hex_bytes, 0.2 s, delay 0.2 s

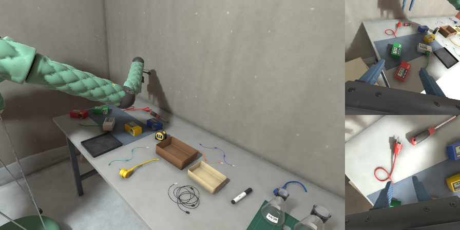R -230 475 1382, -1 100 3, 52 3 -85, 46. L -764 411 1282, 82 56 10, 14 -4 -99, 82. Base. Camera 674, 3 44 90, 100 -7 0

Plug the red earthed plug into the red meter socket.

8707659787889879ED95974982F93C7907CE88E481800800800
